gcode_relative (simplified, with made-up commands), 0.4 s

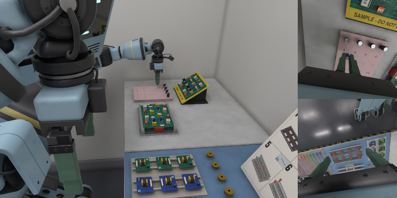R 317 -385 347, 0 0 -100, 0 100 0, 110. L 560 537 64, 1 0 -100, 0 -100 0, 11. Base. Camera 392 -643 570, 9 88 -47, 100 -10 1

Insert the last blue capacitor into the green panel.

T2 G91 G1 X-21.6 Y-88.0 Z8.9 A0.0 B0.0 C0.0 S6.2
